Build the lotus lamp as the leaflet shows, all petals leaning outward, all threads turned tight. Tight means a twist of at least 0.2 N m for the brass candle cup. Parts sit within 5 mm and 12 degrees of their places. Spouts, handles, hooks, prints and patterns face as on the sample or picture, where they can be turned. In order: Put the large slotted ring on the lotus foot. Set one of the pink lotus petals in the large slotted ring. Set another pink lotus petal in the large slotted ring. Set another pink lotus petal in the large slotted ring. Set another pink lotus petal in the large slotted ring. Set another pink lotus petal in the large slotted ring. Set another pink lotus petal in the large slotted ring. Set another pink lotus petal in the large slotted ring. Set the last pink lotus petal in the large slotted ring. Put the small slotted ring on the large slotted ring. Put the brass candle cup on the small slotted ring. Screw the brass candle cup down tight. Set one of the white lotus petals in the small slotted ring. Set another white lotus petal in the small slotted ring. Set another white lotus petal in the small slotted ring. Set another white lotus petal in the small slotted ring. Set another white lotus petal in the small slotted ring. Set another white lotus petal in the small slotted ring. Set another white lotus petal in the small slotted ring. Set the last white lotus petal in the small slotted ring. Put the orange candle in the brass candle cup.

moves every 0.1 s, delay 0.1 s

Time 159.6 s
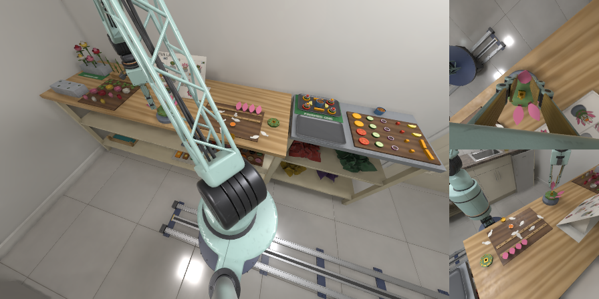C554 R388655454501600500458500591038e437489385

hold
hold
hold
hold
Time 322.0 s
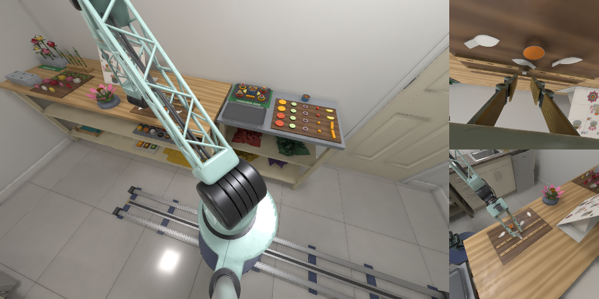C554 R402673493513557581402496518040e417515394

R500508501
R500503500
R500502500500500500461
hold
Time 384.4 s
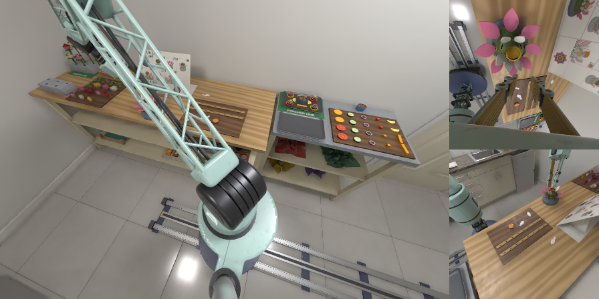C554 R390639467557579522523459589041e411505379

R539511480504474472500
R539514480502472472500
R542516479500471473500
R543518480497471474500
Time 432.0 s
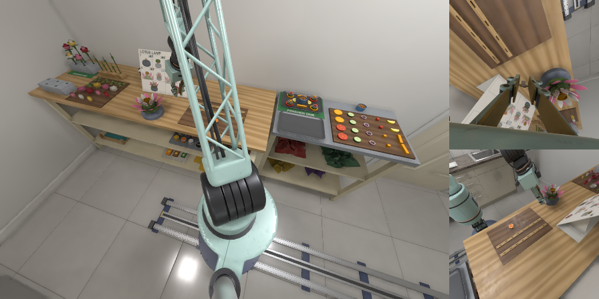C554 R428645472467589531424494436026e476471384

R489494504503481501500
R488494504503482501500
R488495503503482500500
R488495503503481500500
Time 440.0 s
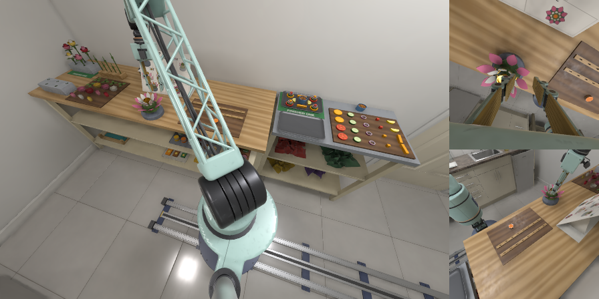C554 R402641477499597477600500496054e449501405

R564502477504510498500
R564503476504510497500
R564505476504509497500
R564507476505509497500
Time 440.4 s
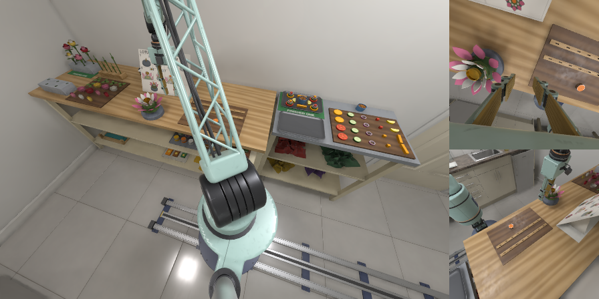C554 R425643468497599483598500483054e465484395

R564509477505510497500
R562510476504510497500
R562512476504509496500
R562514477504509496500
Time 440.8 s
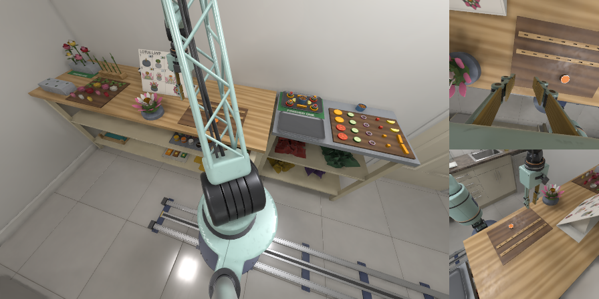C554 R452647457497600492595500468054e479474388

R561517477504509497500
R560521478504509497500
R556526479503508497500
R547530483502505497500
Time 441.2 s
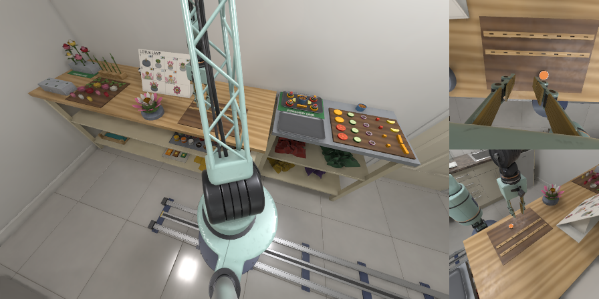C554 R477655447498600499590502456054e491470387

R535531488
R519527493500501498500
R508519498
R502510500
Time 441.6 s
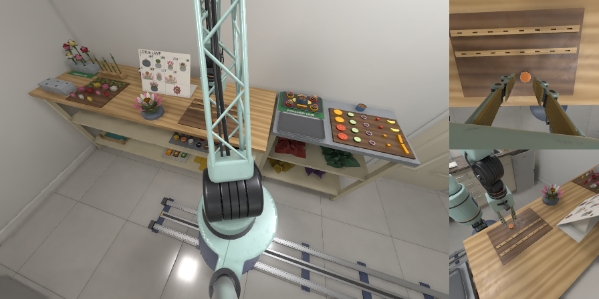C554 R490666442498600500588502453054e496475393

hold
hold
hold
hold
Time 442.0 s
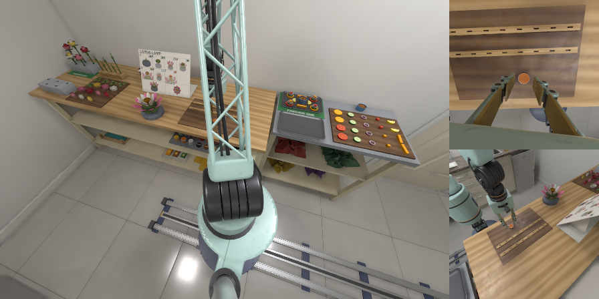C554 R490668442500600500588500453054e496475394

hold
hold
R499505500
R499511499
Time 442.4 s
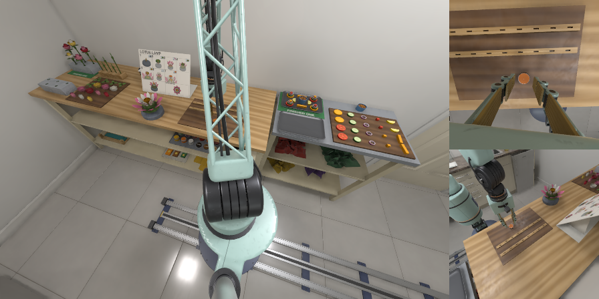C554 R490668443500600500588500453054e495476395

R499516499
R500516499
R500514499
R500510499
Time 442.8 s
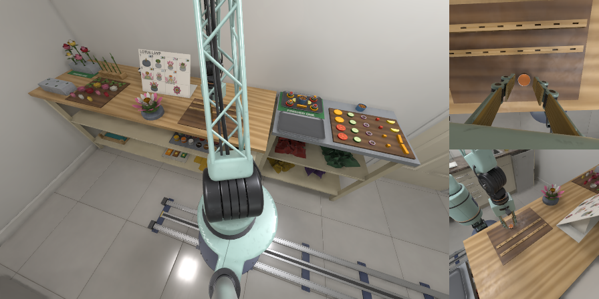C554 R490675442500600500588500453054e495480399

R500505499
R500502500500500500460
R500500501500500500460
R500499500500500500460
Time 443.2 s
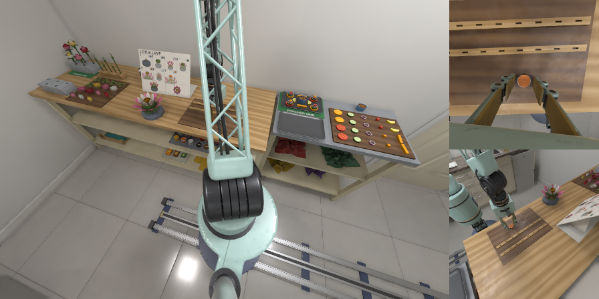C554 R490676442500600500588500453038e495481400

R500500500500500500460
R500500500500500500490
R500500500500500500490
R500500500500500500490
hold
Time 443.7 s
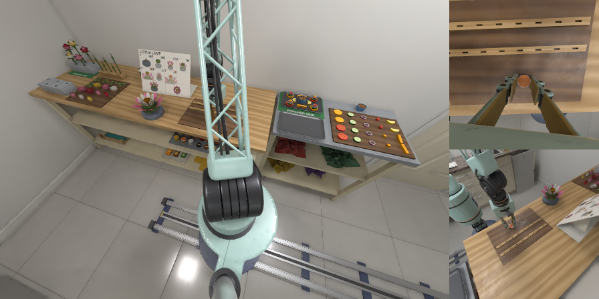C554 R490676442500600500588500453036e495481400

R500499500
R500492500
R498483500
R489474502
R477470505500499499500
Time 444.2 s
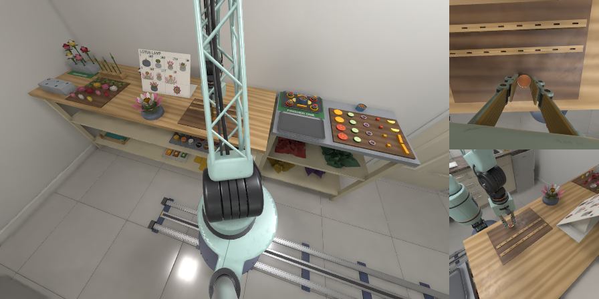C554 R488670442499600501588501453036e494477395

R461470509499498499500
R448473512499496500500
R441477514499495501500
R438479514500494501500
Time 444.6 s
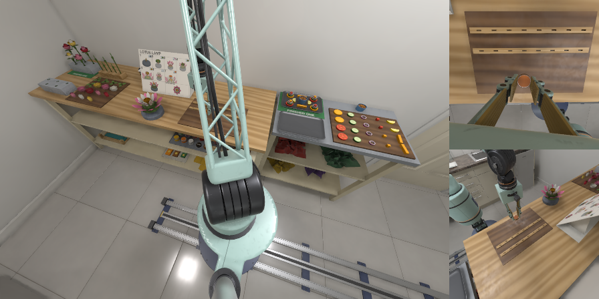C554 R465657448502600499591498458036e482473388

R437482514500493502500
R436484514500493502500
R437484515500494502500
R437484515500494502500
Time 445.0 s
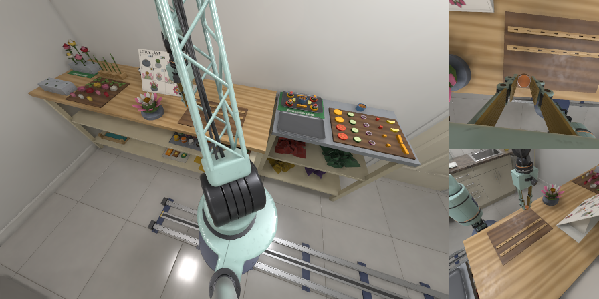C554 R442650453502600499594498466036e468474385

R437485515501493503500
R436486514501493503500
R436487514501494502500
R435488515500494502500
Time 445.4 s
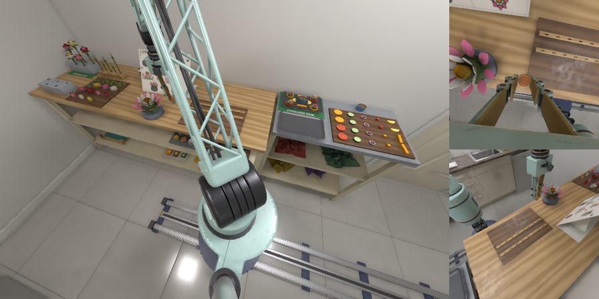C554 R416644459502600500597498475036e455478384

R435489515500493502500
R435491515501493502500
R436493515501494502500
R440498514501496502500
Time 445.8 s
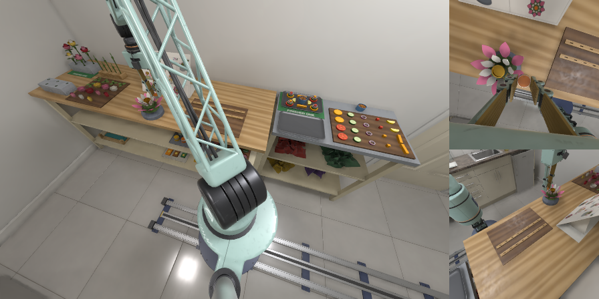C554 R389639466502600499599498484036e441487386

R452508512
R466517508501499503500
R483520505
R494517502
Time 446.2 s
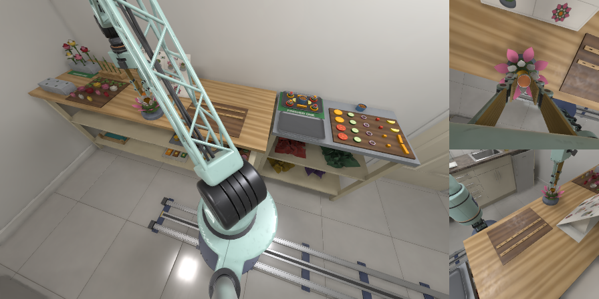C554 R374644469502600499599498486036e432496390

R500510501
hold
hold
hold
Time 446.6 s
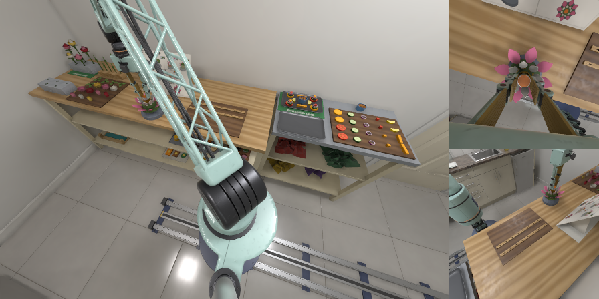C554 R374647469500600500599500486036e432497390

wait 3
R500501500
R500503500
R500505501
R500505501
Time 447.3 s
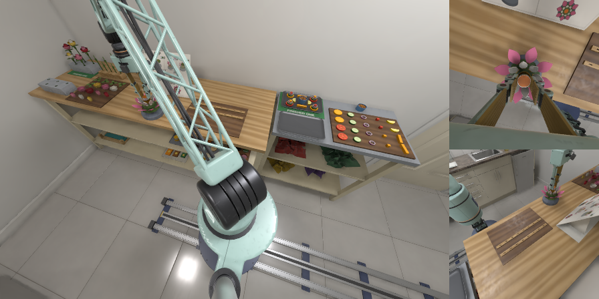C554 R374648470500600500599500486036e432497391

R500505500
R500505500
R500505500
R500504500
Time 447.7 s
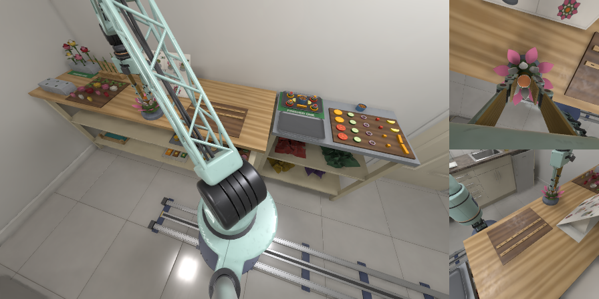C554 R374650470500600500599500486036e432498391

R500503500
R500501500
hold
hold
R500500500500500500510
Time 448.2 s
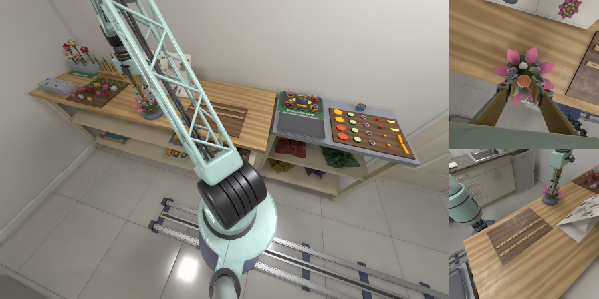C554 R374651470500600500599500486036e431499392

R500500500500500500508
hold
hold
hold
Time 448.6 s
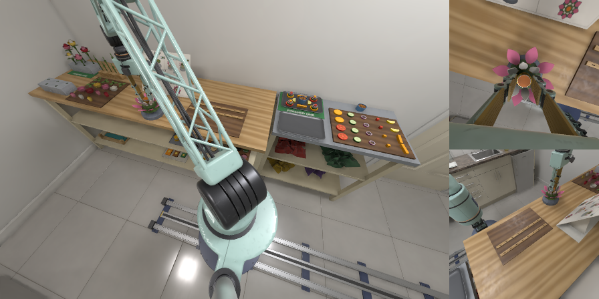C554 R374651470500600500599500486045e431499392

hold
R500496500
R500489500
R502478497
R505468494
R508461490500500500540
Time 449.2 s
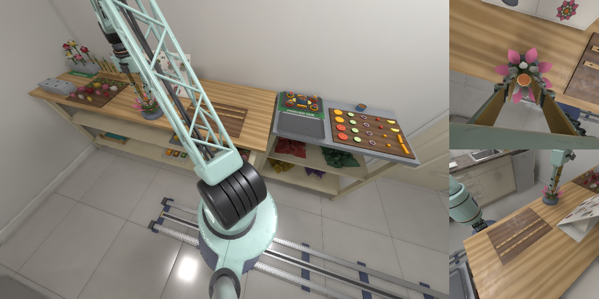C554 R374644469500600500599500486045e434494388

R510457487500500499540
R511458486499500499540
R510461487499500499540
R509468489499500499533
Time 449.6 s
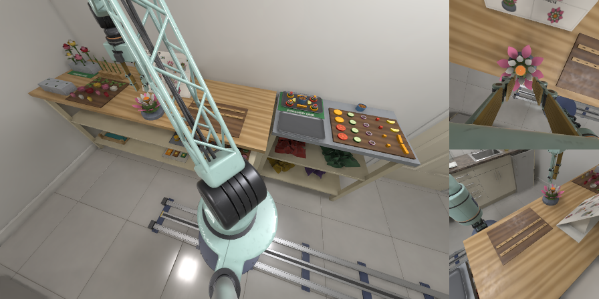C554 R378627464500600501599501486065e440482380

R506477491
R503488496
R502496499
hold
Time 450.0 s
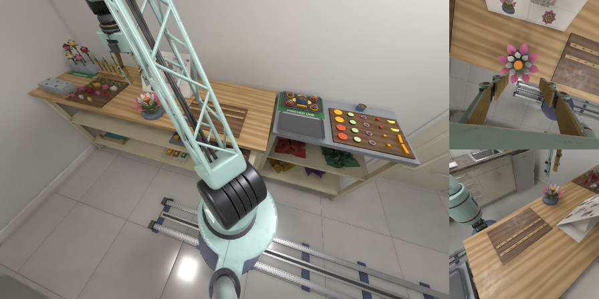C554 R381618461500600501599500486090e442478376

hold
hold
hold
hold
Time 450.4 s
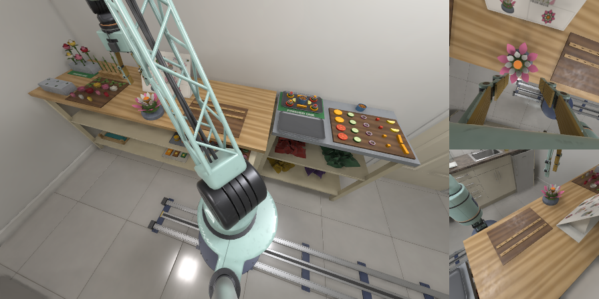C554 R381618461500600500599500486091e442479377

hold
hold
hold
hold
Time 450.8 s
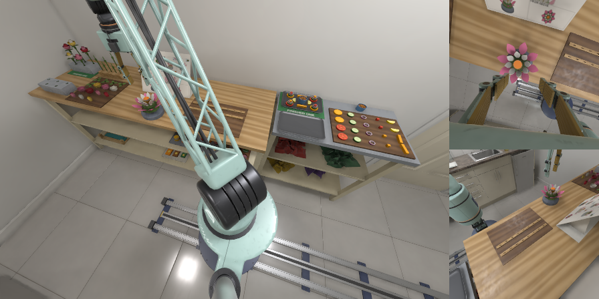C554 R381618461500600500599500486091e442479377

hold
hold
hold
hold
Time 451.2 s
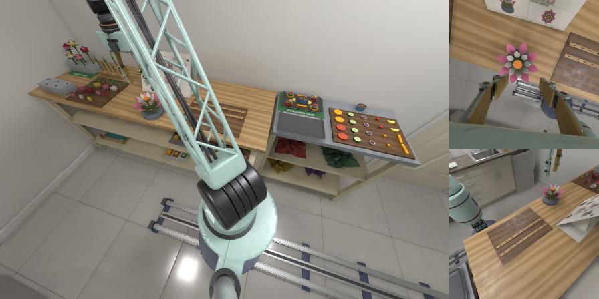C554 R381618461500600500599500486091e442479377

done
